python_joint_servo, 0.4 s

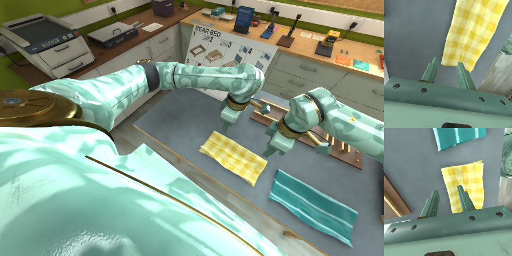R joints 83 20 -92 98 -133 104 135, 426 -48 104, -1 0 -100, -100 -2 1, 40. L joints 68 30 -74 105 111 -121 23, 425 115 105, -1 0 -100, -100 -3 1, 40. Torso joints 419. Base. Head 37 56. Camera 97 43 544, 44 34 -83, 60 -80 0
right.servo_j([1.441, 0.354, -1.607, 1.710, -2.328, 1.810, 2.354])
right.gripper.move(0.040)
left.servo_j([1.192, 0.529, -1.294, 1.828, 1.946, -2.112, 0.409])
left.gripper.move(0.040)
torso.move(0.419)
base.move(0.000, 0.000, 0.000)
head.move(0.649, 0.981)

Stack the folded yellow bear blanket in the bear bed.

right.servo_j([1.348, 0.324, -1.638, 1.640, -2.366, 1.733, 2.354])
left.servo_j([1.072, 0.533, -1.286, 1.786, 1.801, -2.038, 0.312])
